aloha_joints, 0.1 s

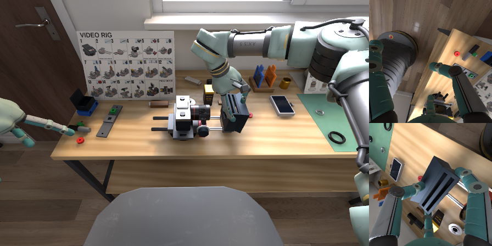R joints 101 17 -109 82 -139 130 106, 553 -194 150, -1 -52 -86, 2 86 -52, 86, tips 0 -21 147, 61 26 149, -60 27 149. L joints 118 79 -108 123 -120 117 55, 356 399 191, 0 0 -100, 64 77 0, 120, tips 0 6 145, 86 -49 137, -86 -49 138. Torso joints 295. Base. Head -1 49. Camera 103 1 567, 65 -1 -76, -2 -100 0
[2.059, 1.372, -1.879, 2.154, -2.088, 2.041, 0.963, 0.84, 0.000, 0.006, 0.145, 0.086, -0.049, 0.137, -0.086, -0.049, 0.138, 1.758, 0.299, -1.908, 1.425, -2.419, 2.263, 1.848, 0.61, 0.000, -0.021, 0.147, 0.061, 0.026, 0.149, -0.060, 0.027, 0.149, 0.295, 0.000, 0.000, 0.000, -0.018, 0.860]

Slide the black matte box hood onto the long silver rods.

[2.059, 1.372, -1.879, 2.155, -2.088, 2.041, 0.963, 0.84, 0.000, 0.006, 0.145, 0.087, -0.050, 0.137, -0.086, -0.049, 0.138, 1.754, 0.298, -1.906, 1.426, -2.420, 2.261, 1.852, 0.50, 0.000, -0.021, 0.147, 0.046, 0.022, 0.151, -0.045, 0.024, 0.150, 0.295, 0.000, 0.000, 0.000, -0.018, 0.860]
